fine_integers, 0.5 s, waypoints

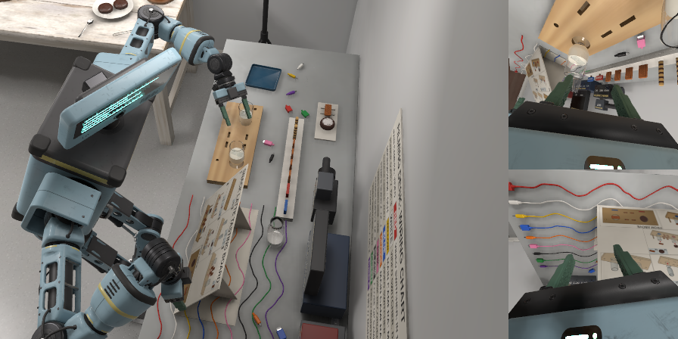R 390 -366 235, 13 2 -99, -25 97 -1, 72. L 425 339 161, 43 -61 -67, 82 57 0, 72. Base. Camera 629 -853 1492, -7 59 -80, 99 15 2
38984,-36558,23539,-3846,29840,102,7196,42476,33915,16052,10874,20840,-4819,7158,0,0,0

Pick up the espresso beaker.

38992,-36555,23540,-3845,29843,85,7196,33561,49743,14618,7985,21879,-3602,7158,-5,14,0
